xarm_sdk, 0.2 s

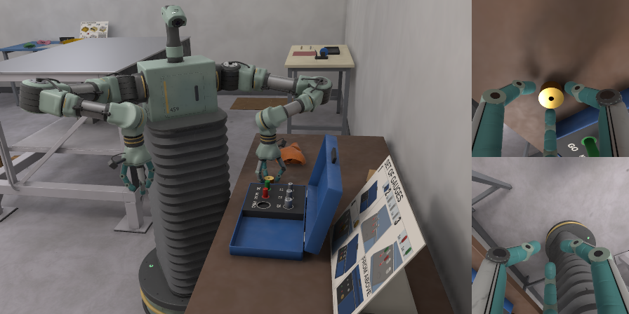R 398 -248 133, 0 0 -100, -100 0 0, 35, tips 0 -26 146, 23 13 147, -22 13 147. L 333 245 24, 0 0 -100, 62 78 0, 50, tips 0 33 146, 29 -16 146, -28 -16 146. Base. Camera 1591 -391 735, -85 34 -40, 39 92 -4
right.set_servo_cartesian([397.9, -247.8, 133.3, -180.0, -0.3, -89.8])
right.set_gripper_position(211)
right.move_thumb(0.0, -25.5, 146.3)
right.move_index(22.7, 12.5, 146.9)
right.move_middle(-22.2, 12.5, 146.8)
left.set_servo_cartesian([332.5, 245.2, 24.3, 180.0, 0.0, 141.6])
left.set_gripper_position(297)
left.move_thumb(0.0, 32.7, 146.4)
left.move_index(28.9, -16.4, 146.1)
left.move_middle(-28.1, -16.3, 146.4)
base.move(0.0, 0.0, 0.0)

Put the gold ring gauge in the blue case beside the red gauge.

right.set_servo_cartesian([397.9, -247.6, 133.3, -180.0, -0.3, -89.8])
right.move_thumb(0.0, -25.6, 146.3)
right.move_index(22.7, 12.6, 147.0)
right.move_middle(-22.0, 12.5, 146.8)
left.set_gripper_position(257)
left.move_thumb(0.0, 28.8, 146.4)
left.move_index(26.0, -14.5, 146.1)
left.move_middle(-24.2, -14.4, 146.3)
base.move(0.0, 0.1, 0.0)
